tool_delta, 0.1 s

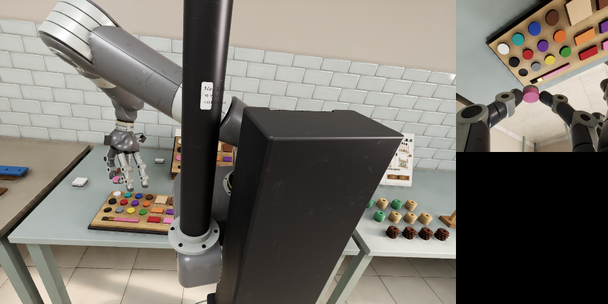R -345 525 697, -12 95 -29, 84 -6 -54, 24, tips 0 -26 175, 30 110 167, 0 21 178, -30 111 168. Base. Camera 689, 5 48 88, 99 -11 0

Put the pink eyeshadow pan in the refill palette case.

R483482552499500495485t500503499i500500500m500496499r500501499 B500500500
